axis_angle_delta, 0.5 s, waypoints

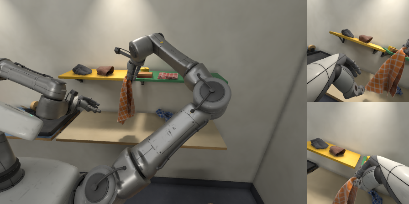R 593 -200 392, 20 33 -92, 98 -2 20, 0, tips 18 47 134, 25 59 136, 6 51 134, -11 52 132. L 486 -54 262, 48 -65 -59, -84 -53 -10, 34, tips 14 -26 134, 25 -76 135, 6 -75 135, -11 -76 132. Base. Camera -193 -364 622, 91 4 -42, 5 -100 2

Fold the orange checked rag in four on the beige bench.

right position: 0.0 1.6 -0.1; thumb: 0.1 1.5 -0.6; index: -0.3 -1.3 -0.5; middle: 0.0 -0.1 0.0; ring: 0.0 0.1 0.0
left position: 0.8 -3.8 -0.3; rotation: -0.43 -0.08 0.90 14.7; gripper: 3.4; thumb: 0.0 0.0 0.0; index: 0.0 0.0 0.0; middle: 0.0 0.0 0.0
base: 0.0 0.0 0.0
